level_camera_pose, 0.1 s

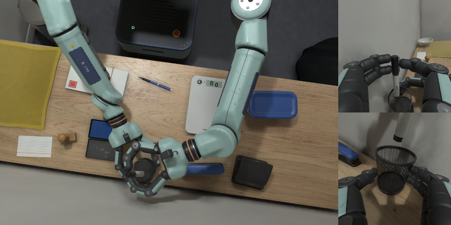R -97 903 -103, 40 29 -87, -89 -10 -44, 75, tips 0 -55 177, 15 44 178, -15 42 178. L -116 714 -100, -91 17 -37, -34 18 92, 15, tips 0 21 158, 15 -16 160, -15 -16 160. Camera 945, 0 99 11, 100 0 0
R476726224540529413411490456075t500500500i500500500m500500500 L471678225409517463466518592015t500500500i500500500m500500500

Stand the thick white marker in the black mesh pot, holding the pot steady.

R476726224540529413411490456060t500512499i500489499m500492499 L471681225409517463466518592000t500494497i500506498m500506498
